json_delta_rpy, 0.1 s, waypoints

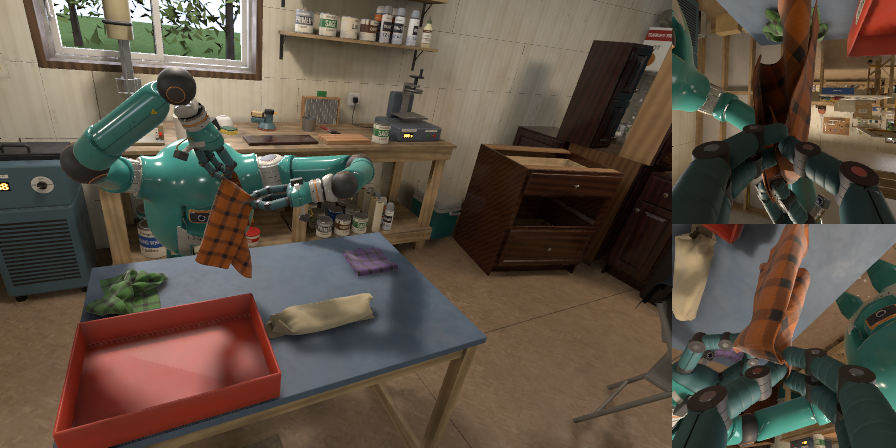R 451 17 354, -24 40 -88, -81 -59 -5, 0, tips 0 -7 144, 12 7 146, -12 7 146. L 477 84 282, -28 -92 -26, 96 -29 0, 0, tips 0 4 142, 12 -5 144, -12 -7 146. Base. Camera 1330 -113 689, -79 40 -46, 40 91 11

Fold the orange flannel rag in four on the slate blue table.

{"right": {"position": {"x": 0.2, "y": -0.1, "z": 0.4}, "rotation": {"roll": 0.0, "pitch": 0.0, "yaw": -0.2}, "grip": 0.01, "thumb": {"thumb_x": 0.0, "thumb_y": 4.3, "thumb_z": -1.6}, "index": {"index_x": 0.0, "index_y": -5.8, "index_z": -2.3}, "middle": {"middle_x": 0.0, "middle_y": -4.8, "middle_z": -1.6}}, "left": {"position": {"x": 0.4, "y": 0.6, "z": -0.2}, "rotation": {"roll": 0.0, "pitch": 0.0, "yaw": 0.6}, "thumb": {"thumb_x": 0.0, "thumb_y": -14.9, "thumb_z": -8.3}, "index": {"index_x": 0.0, "index_y": 10.7, "index_z": -5.2}, "middle": {"middle_x": 0.0, "middle_y": 14.9, "middle_z": -7.6}}, "base": {"forward": 0.0, "left": -0.3, "turn_left": 0.0}}
